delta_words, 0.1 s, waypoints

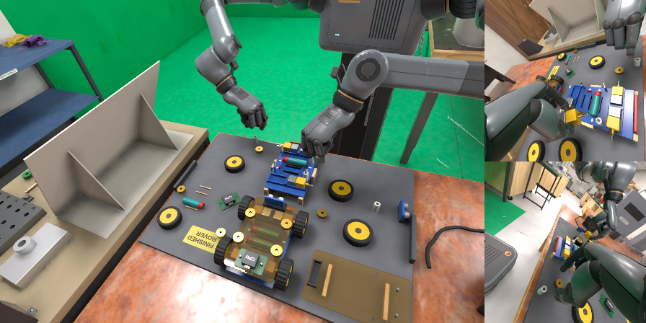R -24 502 676, 5 100 -2, 79 -5 -61, 19, tips 17 22 123, 26 71 125, 6 44 75, -13 41 66. L 137 473 499, 7 100 5, 90 -9 42, 8, tips 15 -30 123, 25 -63 125, 6 -45 64, -13 -42 57. Camera 595, -8 69 72, 99 12 0

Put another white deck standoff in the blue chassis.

R left 10 down 15 away 5 cw 5 open 1t500500500i500501500m500500499r500500499 L left 37 down 2 near 4 ccw 24 tipright 1 close 8t505485496i499515494m500500500r500499500
